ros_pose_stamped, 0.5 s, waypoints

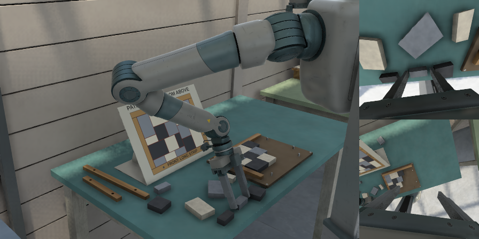R 499 -157 1358, 0 0 -100, 0 -100 0, 128. L 158 276 900, -35 -21 -91, 52 -85 0, 73. Base. Camera -786 847 1628, 87 -32 -38, -35 -94 1
right_pose: {position: {x: 0.4986, y: -0.1567, z: 1.3582}, orientation: {x: 1.000, y: 0.000, z: -0.001, w: 0.001}}
right_gripper: {position: 0.1280}
left_pose: {position: {x: 0.1584, y: 0.2758, z: 0.9003}, orientation: {x: 0.941, y: 0.264, z: -0.202, w: 0.057}}
left_gripper: {position: 0.0727}
base: {forward: 0.0000, left: 0.0000, turn_left: 0.000}

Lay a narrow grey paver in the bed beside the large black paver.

right_pose: {position: {x: 0.4978, y: -0.1565, z: 1.3586}, orientation: {x: 1.000, y: 0.000, z: -0.001, w: 0.001}}
left_pose: {position: {x: 0.1587, y: 0.2765, z: 0.9002}, orientation: {x: 0.942, y: 0.265, z: -0.196, w: 0.054}}
left_gripper: {position: 0.0327}
base: {forward: -0.0001, left: -0.0001, turn_left: 0.000}
